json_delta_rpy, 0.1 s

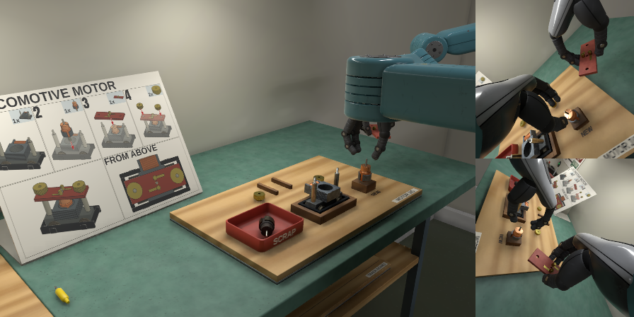R 520 -266 126, 0 0 -100, 75 66 0, 29, tips 15 25 124, 24 69 125, 7 69 125. L 492 -136 112, 0 0 -100, -99 15 0, 34, tips 16 -23 124, 24 -72 125, 7 -72 125. Base. Camera 114 822 472, 57 -74 -36, -79 -61 1

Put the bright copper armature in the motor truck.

{"right": {"grip": 0.15}, "left": {"position": {"x": -1.3, "y": -1.0, "z": -5.8}, "grip": 0.30, "index": {"index_x": -0.5, "index_y": 1.0, "index_z": 0.1}}}
